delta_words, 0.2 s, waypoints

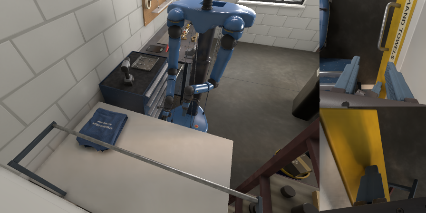R 18 1149 845, -20 83 -52, 30 56 78, 0. L 193 1024 863, -7 98 -19, -35 -20 -91, 46. Base. Camera 1902, -1 74 68, 100 2 0

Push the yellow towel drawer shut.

R left 1 down 1 near 1 L down 1 near 2 tipaway 0 B500500501
